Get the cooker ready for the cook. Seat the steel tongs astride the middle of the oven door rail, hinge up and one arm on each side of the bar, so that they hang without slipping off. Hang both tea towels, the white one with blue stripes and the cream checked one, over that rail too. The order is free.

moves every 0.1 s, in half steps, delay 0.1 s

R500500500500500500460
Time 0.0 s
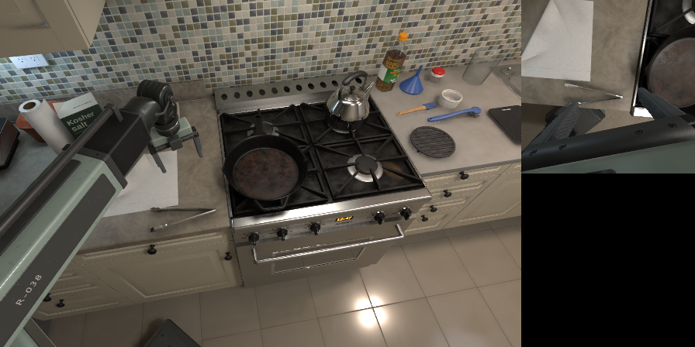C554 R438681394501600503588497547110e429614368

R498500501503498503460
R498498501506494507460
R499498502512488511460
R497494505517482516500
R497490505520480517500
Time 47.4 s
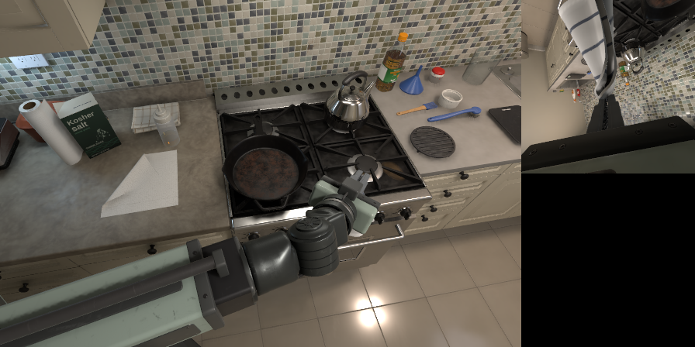C554 R554629340553541574418500558004e495602282

hold
hold
R500498500
hold
hold
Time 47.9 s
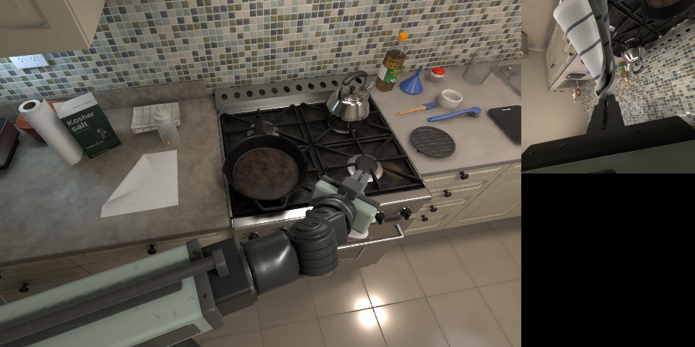C554 R554629340553540575418500558004e495602282

hold
hold
R500500500
R500504500
R500514500e500514500
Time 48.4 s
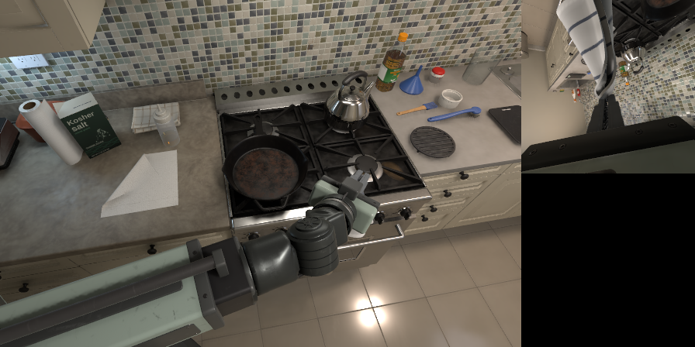C554 R554629340553541574418500558004e495602282

R500524500e500526500
R500532500e500534500
R500540500e500538500
R500548500e501544502
R500556500e503546503
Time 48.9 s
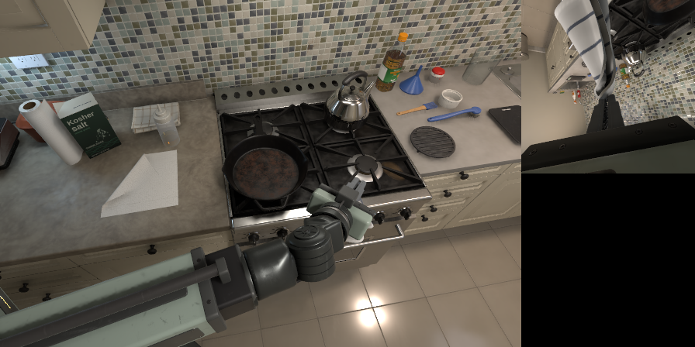C554 R554637340553541574418500558004e495609282

R500556500e503546503
R500554500e501544502
R500550500e500544500
R500550500e500544500
R500548500e500544500
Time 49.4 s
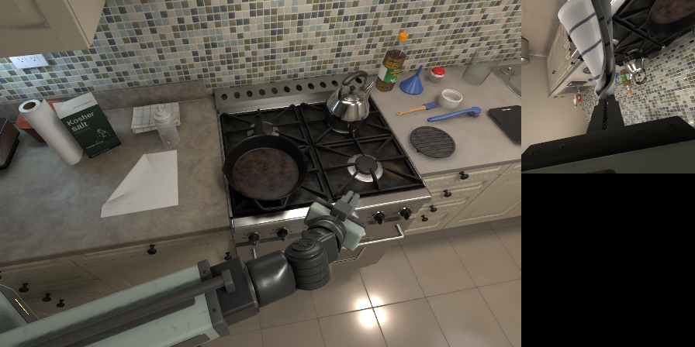C554 R554651340553542574418500558004e495622283

R500550500e500546500
R500548500e500544500
R500548500e500544500
R499550498e500544500
R499550498e500544500
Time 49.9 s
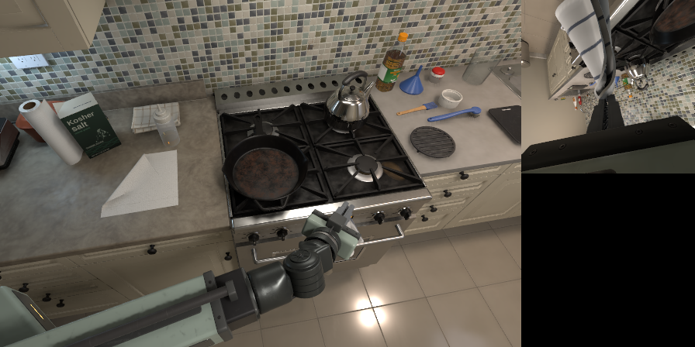C554 R554663341553542574418500558004e495634283

R500548500e500544500
R500552500e501544502
R500550500e501544502
R500548500e500544500
R500548500e500546500
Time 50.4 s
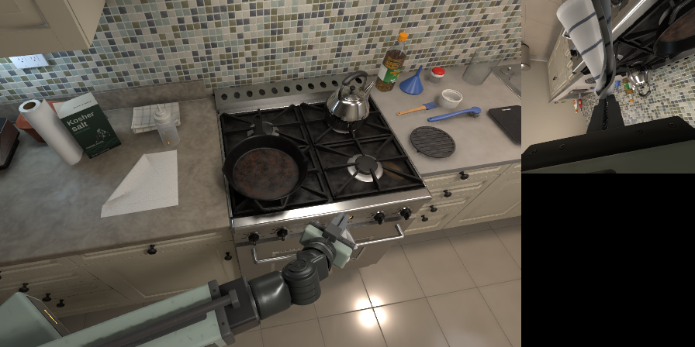C554 R554676340553542574418500558004e495647283

R500550500e500546500
R500550500e500546500
R500550500e500546500
R500548500e500544500
R500548500e500544500
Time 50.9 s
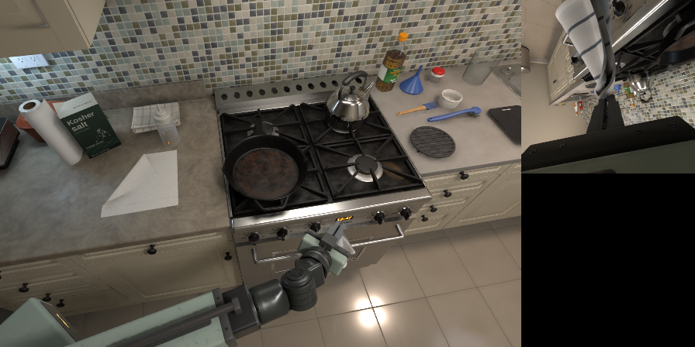C554 R554688340553542574418500558004e495659283

R500542500e499544498
R500534500e497542497
R499524498e499530498
R499514498e499516498
hold
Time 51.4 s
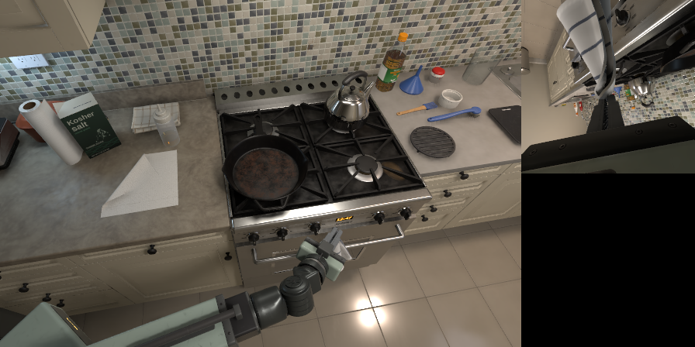C554 R554698340553540575418500558004e495670283

hold
hold
hold
hold
hold
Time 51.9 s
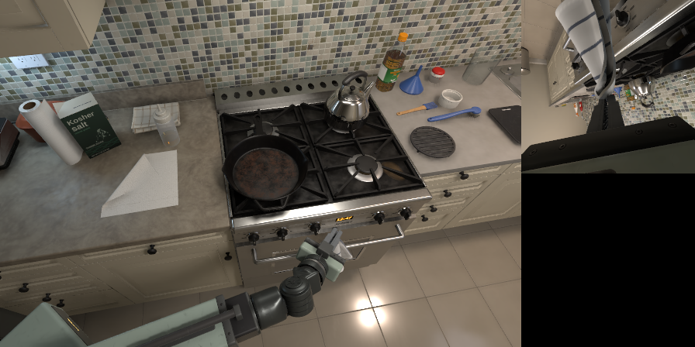C554 R554698340553541575418500558004e495671282

hold
hold
hold
hold
hold
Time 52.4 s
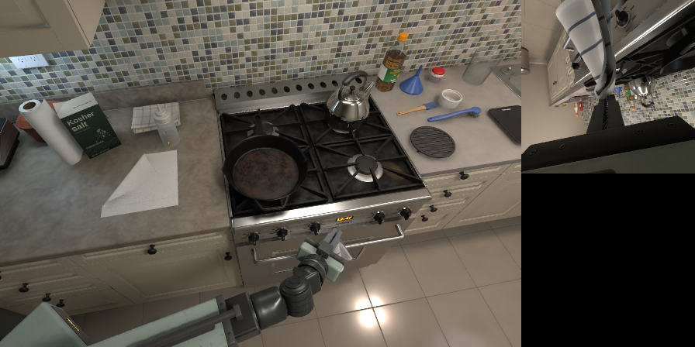C554 R554698340553541575418500558004e495671282

hold
hold
R497500520500496500500
R494502543500492500500
R488504564498488501500
R480504575499486502500
